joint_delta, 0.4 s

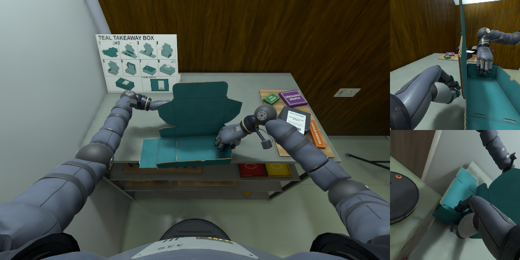R joints 30 35 -39 95 -103 79 120, 459 -136 835, -1 0 -100, -6 100 0, 19, tips 13 32 123, 21 66 124, 5 66 124, -12 65 120, -27 65 109. L joints 47 11 -17 39 90 -89 -55, 580 81 880, -44 -57 -70, -49 80 -34, 0, tips 15 -40 124, 22 -52 126, 4 -51 125, -12 -51 121, -28 -53 110. Torso joints 736. Base. Head 0 54. Camera 123 0 1438, 59 0 -81, 0 -100 0

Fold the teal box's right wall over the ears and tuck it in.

R499500500505496497502501t502499501i500502500m499502501r500498501l500500500 L463485496579488526550500t503476488i498514493m501507496r500500500l500500500 B500500500
